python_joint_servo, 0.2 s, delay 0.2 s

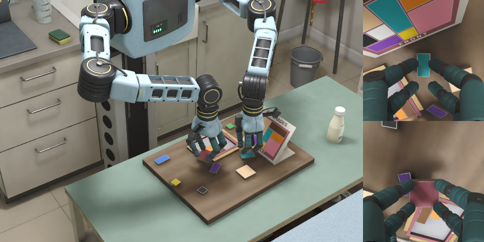R joints 86 45 -101 106 -98 77 49, 457 -165 79, 2 0 -100, -97 -22 -2, 25, tips 19 -20 130, 19 22 131, -19 22 131, -19 -20 130. L joints 85 -2 -104 57 -86 76 29, 518 -43 66, -1 0 -100, 86 -51 0, 12, tips 19 14 131, 19 -14 131, -19 -14 131, -19 15 131. Torso joints 634. Base. Camera 1294 -1113 1154, -56 56 -61, 71 71 0
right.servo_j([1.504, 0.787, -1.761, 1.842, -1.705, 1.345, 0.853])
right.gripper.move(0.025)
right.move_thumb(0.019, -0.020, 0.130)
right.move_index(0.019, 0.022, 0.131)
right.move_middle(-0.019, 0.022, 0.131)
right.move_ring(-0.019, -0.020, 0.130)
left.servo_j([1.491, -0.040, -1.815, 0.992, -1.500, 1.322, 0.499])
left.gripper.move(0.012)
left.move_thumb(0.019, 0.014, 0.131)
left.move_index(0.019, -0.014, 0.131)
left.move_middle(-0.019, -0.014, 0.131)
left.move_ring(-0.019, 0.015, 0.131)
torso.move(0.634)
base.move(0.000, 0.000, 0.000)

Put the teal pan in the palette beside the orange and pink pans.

right.servo_j([1.455, 0.732, -1.768, 2.040, -1.784, 1.368, 1.436])
right.gripper.move(0.010)
right.move_thumb(0.019, -0.012, 0.128)
right.move_index(0.019, 0.010, 0.127)
right.move_middle(-0.019, 0.010, 0.127)
right.move_ring(-0.019, -0.008, 0.127)
left.servo_j([1.491, -0.040, -1.815, 0.991, -1.500, 1.322, 0.499])
left.gripper.move(0.013)
left.move_index(0.019, -0.015, 0.131)
left.move_middle(-0.019, -0.015, 0.131)
